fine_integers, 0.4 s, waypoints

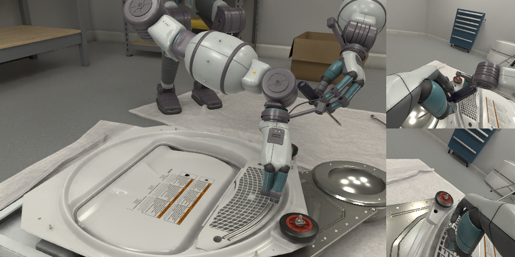R 955 -100 121, -1 0 -100, 80 -60 -1, 5, tips 24 40 133, 27 77 135, 9 54 93. L 825 96 284, -7 -71 -70, -100 9 0, 15, tips 22 -39 153, 34 -74 155, 9 -75 154. Camera 1542 -504 600, -86 30 -41, 33 94 0
95542,-10028,12082,-28105,-13958,95,543,2411,3979,13308,2660,7683,13503,857,5440,9317,82515,9642,28390,16655,-18226,6880,1471,2177,-3910,15311,3385,-7382,15488,890,-7460,15428

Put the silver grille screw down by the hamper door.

95826,-10151,9853,-28111,-13956,84,596,2402,3971,13307,2630,7665,13457,834,5442,9344,82513,9626,28421,16655,-18219,6885,26,2607,-5804,14716,3195,-6295,15101,834,-6729,15104
